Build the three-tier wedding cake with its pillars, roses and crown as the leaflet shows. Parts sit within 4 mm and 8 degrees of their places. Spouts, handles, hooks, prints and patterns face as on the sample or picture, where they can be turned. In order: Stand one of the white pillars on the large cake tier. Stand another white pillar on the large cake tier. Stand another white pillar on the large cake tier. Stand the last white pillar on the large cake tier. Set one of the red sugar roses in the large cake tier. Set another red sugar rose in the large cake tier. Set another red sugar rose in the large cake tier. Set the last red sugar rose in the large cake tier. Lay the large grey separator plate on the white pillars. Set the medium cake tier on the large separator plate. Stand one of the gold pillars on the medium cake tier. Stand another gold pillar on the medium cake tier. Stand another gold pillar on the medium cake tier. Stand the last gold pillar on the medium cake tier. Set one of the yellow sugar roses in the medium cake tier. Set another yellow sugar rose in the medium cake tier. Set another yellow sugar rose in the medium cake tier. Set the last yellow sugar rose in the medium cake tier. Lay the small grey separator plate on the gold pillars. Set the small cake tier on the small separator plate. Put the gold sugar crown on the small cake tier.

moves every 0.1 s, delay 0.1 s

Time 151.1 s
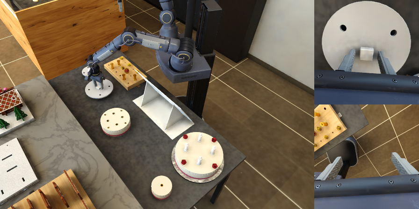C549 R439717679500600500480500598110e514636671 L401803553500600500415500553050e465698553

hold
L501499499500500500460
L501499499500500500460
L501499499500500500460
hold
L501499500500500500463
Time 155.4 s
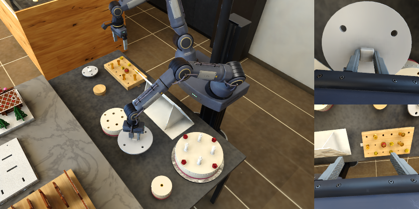C549 R448719560501600500439500579097e520637587 L473786433500600500401500517029e531685461

R483526458500493501460 L549477490500512500500
R483529457500493501460 L551479490501513500500
R482530456500493500460 L553479489500513499500
R482529458500493500460 L553480490500512499500
R483531458499493501468 L554481490500513499500
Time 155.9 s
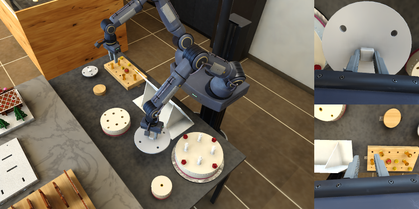C549 R438735538501600501429500571025e501644577 L499775426500600500408500539029e546663456

R483532458499493501500 L555483489500513500500
R483533458500493501500 L554484489500513500500
R483534459500493501500 L555485489500513500500
R483534460499493501500 L555486489501513499500
R483535461499493501500 L555488489500513499500
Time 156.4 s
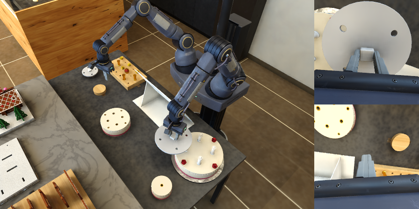C549 R427753516501600500421500561000e484658561 L527767420500600500420500560029e567649450

R484536463500494501500 L555491489500513499500
R485537465500494500500 L554495489500512500500
R485540467500494500500 L551502490500512500500
R486543468499494501500 L546509492500511500500
R488544474499494501500 L530514495500508499500
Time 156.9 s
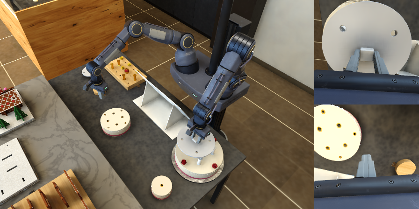C549 R418774496501600501414500551000e473680544 L555765413500600500436500577029e587642445

R491545479500495501500 L516515497500504499500
R494536488500497501500 L505509500500502500500
R497523495500498501500 L501502501
R499509500
hold
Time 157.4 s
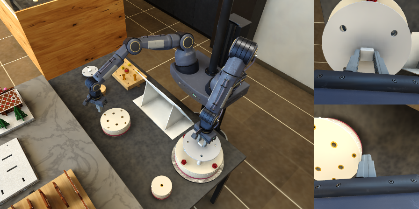C549 R414792488500600501411500545000e470700534 L561770412500600500441500581029e589644442

R501500502499500500500
hold
R500499501
hold
hold
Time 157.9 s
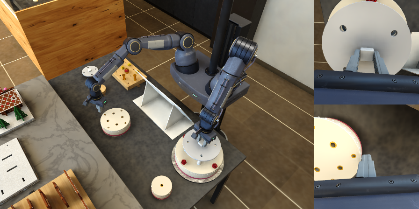C549 R414792488500600500411500545000e470701534 L561770412500600500441500581029e589644442

hold
hold
R501498501 L500499501
R502498502 L500499502
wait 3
L500501501
